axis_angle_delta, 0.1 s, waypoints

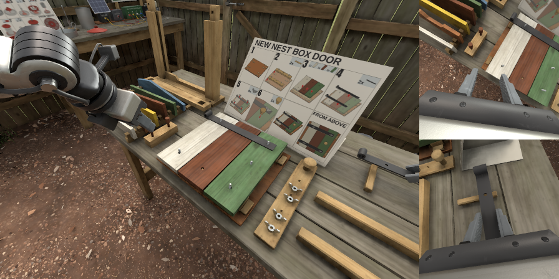R 513 -437 55, 30 55 -78, 88 -48 -1, 29. L 420 248 177, 52 -8 -85, -17 -99 -1, 46. Base. Head 12 42. Camera 122 17 433, 73 16 -67, 21 -98 0

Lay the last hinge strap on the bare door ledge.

right position: -3.2 2.9 3.7; rotation: 0.18 -0.16 0.97 0.5; gripper: 0.0
left position: 0.0 0.0 0.0; rotation: -0.25 -0.31 0.92 0.6
base: 0.0 0.0 0.0
head: -0.4 -0.6
